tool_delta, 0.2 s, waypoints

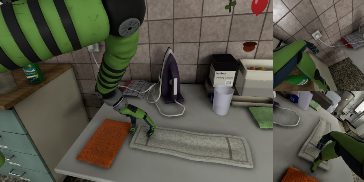R -40 524 552, 4 100 -1, 96 -4 -29, 69, tips 15 -1 145, 23 83 144, 6 84 143. L -453 175 845, 0 100 0, -27 0 -96, 118, tips 15 27 141, 23 -110 144, 6 -110 144. Camera 1290, -5 49 87, 100 10 0

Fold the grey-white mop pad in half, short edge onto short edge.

R499501506500499500499t500499500i500500500m500500500 L500500500500500500500
